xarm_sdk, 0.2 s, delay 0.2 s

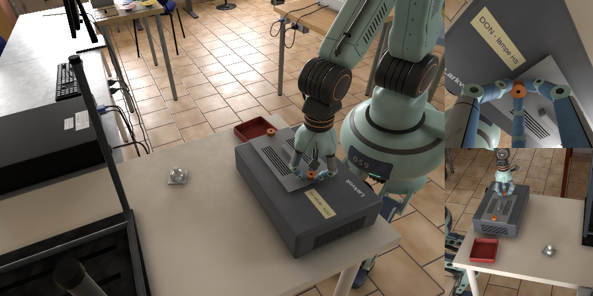R 360 -12 124, 0 0 -100, 4 -100 0, 18, tips 0 -18 146, 14 9 146, -15 9 146. Base. Camera 825 254 664, -46 -60 -65, -74 67 -9
arm.set_servo_cartesian([360.2, -12.1, 124.5, -179.8, -0.1, 2.4])
arm.set_gripper_position(110)
arm.move_thumb(0.0, -17.8, 145.6)
arm.move_index(13.7, 8.8, 145.9)
arm.move_middle(-15.1, 8.6, 145.8)
base.move(0.0, 0.0, 0.0)

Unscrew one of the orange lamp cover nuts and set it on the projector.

arm.set_servo_cartesian([360.2, -12.1, 125.5, -180.0, -0.4, 57.1])
arm.set_gripper_position(20)
arm.move_thumb(0.0, -3.9, 139.7)
arm.move_index(-3.1, -3.1, 135.9)
arm.move_middle(1.9, 0.1, 136.4)
